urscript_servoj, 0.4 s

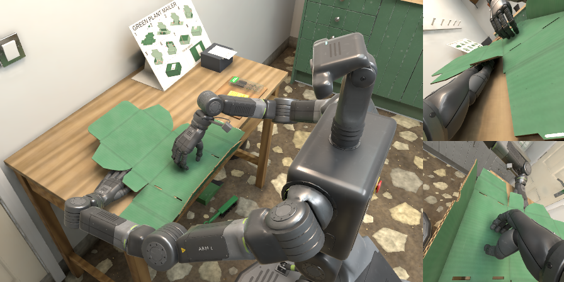R joints 55 25 -50 98 68 -77 -20, 471 -26 858, 0 -1 -100, 27 96 -1, 39, tips 15 18 124, 21 72 125, 4 73 124, -13 76 121, -28 78 109. L joints 59 19 -23 32 92 -83 -92, 610 179 791, 7 -41 -91, -15 90 -42, 30, tips 56 -103 75, 27 -143 97, 5 -152 103, -18 -145 98, -40 -123 85. Torso joints 256. Base. Camera -45 657 1767, 39 -61 -69, -85 -53 0
servoj([0.9583, 0.4364, -0.8683, 1.7105, 1.1866, -1.3523, -0.3486]) # right
rq_move(150) # right
set_thumb([0.015, 0.018, 0.124]) # right
set_index([0.021, 0.072, 0.125]) # right
set_middle([0.004, 0.073, 0.124]) # right
set_ring([-0.013, 0.076, 0.121]) # right
set_little([-0.028, 0.078, 0.109]) # right
servoj([1.0355, 0.3316, -0.4053, 0.5653, 1.6006, -1.4510, -1.6085]) # left
rq_move(177) # left
set_thumb([0.056, -0.103, 0.075]) # left
set_index([0.027, -0.143, 0.097]) # left
set_middle([0.005, -0.152, 0.103]) # left
set_ring([-0.018, -0.145, 0.098]) # left
set_little([-0.040, -0.123, 0.085]) # left
set_torso([0.256])
set_base([0.000, 0.000, 0.0000])

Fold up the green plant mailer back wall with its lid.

servoj([0.9416, 0.4394, -0.8795, 1.7011, 1.1757, -1.3418, -0.3620]) # right
rq_move(132) # right
set_thumb([0.014, 0.019, 0.124]) # right
set_index([0.020, 0.080, 0.127]) # right
set_middle([0.004, 0.081, 0.127]) # right
set_ring([-0.013, 0.075, 0.121]) # right
servoj([0.9391, 0.4156, -0.4069, 0.8575, 1.6608, -1.4434, -1.4392]) # left
rq_move(175) # left
set_thumb([0.056, -0.104, 0.074]) # left
set_index([0.028, -0.146, 0.094]) # left
set_middle([0.004, -0.154, 0.101]) # left
set_ring([-0.018, -0.145, 0.097]) # left
